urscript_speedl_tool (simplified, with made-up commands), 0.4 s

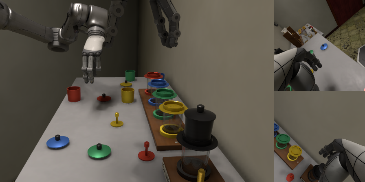R 4 48 450, 0 100 0, 96 0 29, 104, tips 9 -10 133, 25 112 135, 7 113 135, -11 113 131. L -163 218 801, 1 100 0, -1 0 100, 66, tips 12 -10 134, 26 -92 135, 7 -92 135, -11 -44 71. Camera 344, 1 32 95, 100 -2 0

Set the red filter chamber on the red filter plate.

right: speedl(in_tool([0.001, 0.000, 0.000, 0.00, 0.00, 0.00]), a=5)
right: rq_move(0)
right: set_thumb([0.000, 0.000, 0.000])
right: set_index([0.000, 0.000, 0.000])
right: set_middle([0.000, 0.000, 0.000])
right: set_ring([0.000, 0.000, 0.000])
left: speedl(in_tool([0.170, 0.137, 0.074, 0.00, 0.01, 0.42]), a=5)
left: rq_move(92)
left: set_thumb([0.000, 0.000, 0.000])
left: set_index([0.000, 0.000, 0.000])
left: set_middle([0.000, 0.000, 0.000])
left: set_ring([0.000, 0.000, 0.000])
